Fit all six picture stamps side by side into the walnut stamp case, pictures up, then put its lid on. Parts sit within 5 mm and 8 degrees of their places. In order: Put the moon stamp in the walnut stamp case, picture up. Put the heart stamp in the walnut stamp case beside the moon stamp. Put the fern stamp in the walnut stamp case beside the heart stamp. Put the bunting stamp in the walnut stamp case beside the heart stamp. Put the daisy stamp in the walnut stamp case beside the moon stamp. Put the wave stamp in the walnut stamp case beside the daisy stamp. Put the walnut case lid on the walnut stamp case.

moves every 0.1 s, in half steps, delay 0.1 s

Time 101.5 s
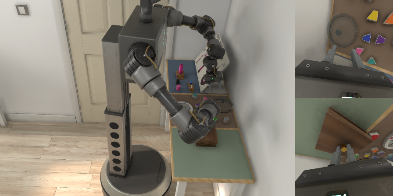C540 R593807537526593525432500573019e554728462 L620797618533594492406533502047e599712682

R500512500
R500512500
R498512500
R498510500
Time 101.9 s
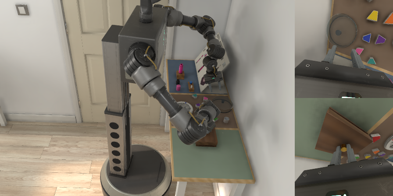C540 R593809537526593525432500573019e553729463 L620797618533594492406533502047e599712682

R498512500
R500510500
R500506500
hold
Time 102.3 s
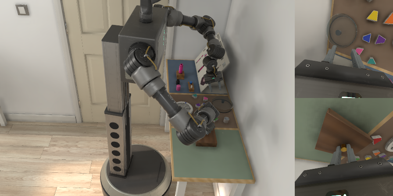C540 R593811537526593525432500573019e552731463 L620797618533594492406533502047e599712682

hold
R500502500500500500517
hold
hold
hold
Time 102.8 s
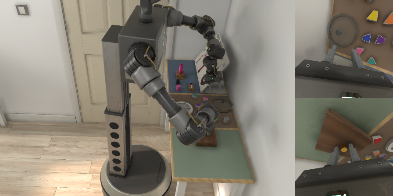C540 R593812537527593525432500573036e552731463 L620797618533594492406533502047e599712682

R500498500
R500492500
R500484500e512486498
R500476500e514482497
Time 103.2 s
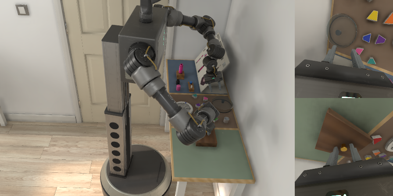C540 R593811537527593525432500573036e552731463 L620797618533594492406533502047e599712682

R500468498
R500460490496496501500
R500454478492494499530
R502452465487492498500
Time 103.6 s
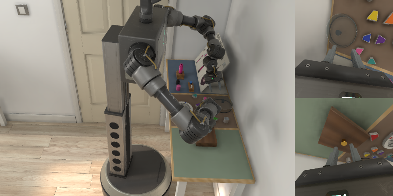C540 R593804536526593524430501572036e554727462 L620797618533594492406533502047e599712682

R504452453483488497500
R505454438477484496500
R505458426473480495500
R505462418470480493500
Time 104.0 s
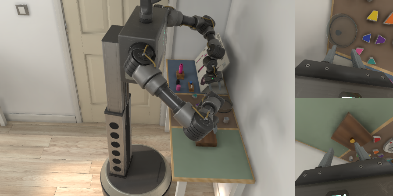C540 R594794525527595514424512564066e557718458 L620797618533594492406533502047e599712682

R505466414470480493500e505440473
R504476424475482494500e504442475
R506482434479486494500e498454478
R503492451485490495500
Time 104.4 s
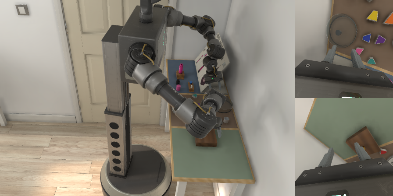C540 R595788508532595499417528549066e558705452 L620797618533594492406533502047e599712682

R502496465489492496500
R501500482
hold
hold
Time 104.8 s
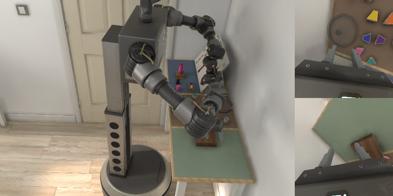C540 R596787503534594496416532544066e556704450 L620797618533594492406533502047e599712682

R500500500
hold
hold
hold
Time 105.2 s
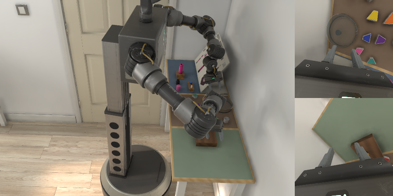C540 R596787503534594496416532544066e556704450 L620797618533594492406533502047e599712682

hold
hold
hold
hold
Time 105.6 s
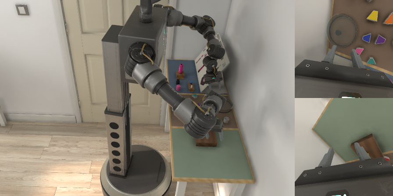C540 R596787503534594496416532544066e556704450 L620797618533594492406533502047e599712682

done
